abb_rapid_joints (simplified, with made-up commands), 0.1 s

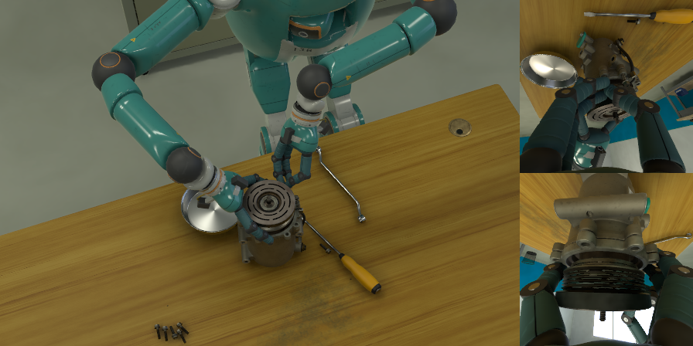R joints 86 83 -53 85 -56 66 30, 599 -271 153, 21 62 -75, -97 25 -6, 111, tips 0 -66 146, 12 66 147, -12 60 147. L joints 134 21 -86 73 91 -60 -75, 558 -210 188, 35 -36 -87, 90 40 20, 0, tips 0 5 144, 12 -4 145, -12 -5 146. Torso joints 375. Camera 1522 -479 1729, -54 12 -83, 28 96 -4
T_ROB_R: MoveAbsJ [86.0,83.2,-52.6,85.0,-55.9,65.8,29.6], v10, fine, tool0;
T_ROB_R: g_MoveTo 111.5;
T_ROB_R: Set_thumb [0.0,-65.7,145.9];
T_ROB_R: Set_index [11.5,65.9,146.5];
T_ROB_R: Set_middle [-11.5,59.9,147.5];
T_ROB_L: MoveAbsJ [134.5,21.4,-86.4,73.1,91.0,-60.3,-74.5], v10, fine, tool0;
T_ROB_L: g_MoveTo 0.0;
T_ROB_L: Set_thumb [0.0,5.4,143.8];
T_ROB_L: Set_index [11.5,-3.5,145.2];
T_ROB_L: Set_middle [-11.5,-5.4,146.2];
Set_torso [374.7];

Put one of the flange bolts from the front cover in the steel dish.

T_ROB_R: MoveAbsJ [86.0,83.3,-52.6,85.3,-55.9,65.6,29.6], v20, fine, tool0;
T_ROB_R: g_MoveTo 96.7;
T_ROB_R: Set_thumb [0.0,-33.8,147.8];
T_ROB_R: Set_index [11.5,50.3,150.4];
T_ROB_R: Set_middle [-11.5,37.9,148.8];
T_ROB_L: MoveAbsJ [134.6,21.6,-86.4,73.5,90.9,-60.3,-74.2], v20, fine, tool0;
T_ROB_L: g_MoveTo 4.5;
T_ROB_L: Set_thumb [0.0,13.9,144.8];
T_ROB_L: Set_index [11.5,-12.6,146.2];
T_ROB_L: Set_middle [-11.5,-12.4,146.2];
